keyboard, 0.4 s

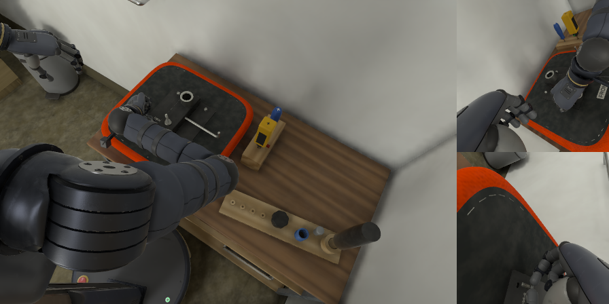R -214 821 518, 49 83 26, -55 6 83, 0, tips 17 35 106, 19 55 108, 7 45 65, -10 42 57, -22 41 52. L -403 602 505, 10 99 4, -92 10 -37, 61, tips 15 -9 125, 21 -85 126, 4 -85 125, -12 -86 122, -27 -88 109. Base. Camera 902, 5 90 43, 100 -6 0

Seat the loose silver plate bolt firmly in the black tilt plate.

R> d1 r2 s3 i6 e5 l9 thumb 1 0 -1
